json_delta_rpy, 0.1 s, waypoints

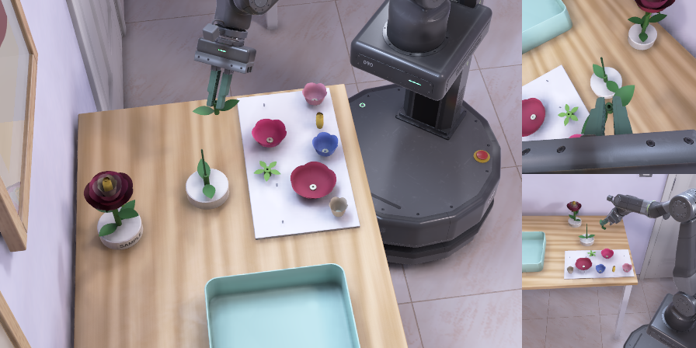R 658 -172 180, 62 12 -77, 19 -98 0, 10. Camera 1585 596 1477, -50 -36 -79, -54 84 -4

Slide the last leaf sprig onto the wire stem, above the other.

{"arm": {"position": {"x": 46.1, "y": -0.6, "z": 15.3}, "rotation": {"roll": 0.0, "pitch": -0.3, "yaw": -0.5}, "grip": 0.07}}
